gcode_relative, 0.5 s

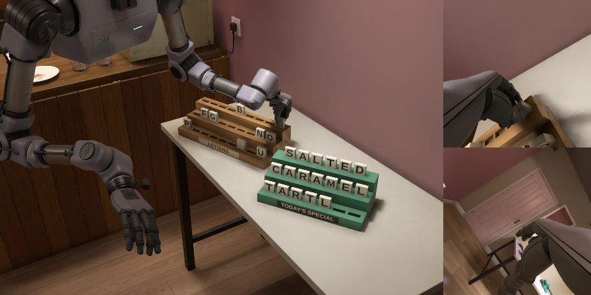R 422 -327 214, 38 -48 -79, 86 -13 49, 96, tips 15 -12 123, 26 105 124, 5 106 125, -16 106 122, -40 102 103. L 290 493 134, -13 6 -99, -5 -100 -5, 12, tips 15 -33 125, 22 -61 125, 5 -60 125, -11 -40 66, -27 -38 59. Base. Camera 1084 -851 965, -53 67 -52, 80 60 -4

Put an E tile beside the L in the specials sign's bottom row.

T2 G91 G1 X0.0 Y0.0 Z0.0 A0.0 B0.0 C0.0 S0.0
T2 M100 (thumb) 0.8 -9.1 -3.3
T2 M100 (index) -0.4 2.9 -0.8
T2 M100 (middle) 0.0 3.4 -1.9
T2 M100 (ring) 0.1 -0.5 -2.1
T2 M100 (little) 0.1 0.0 -1.3
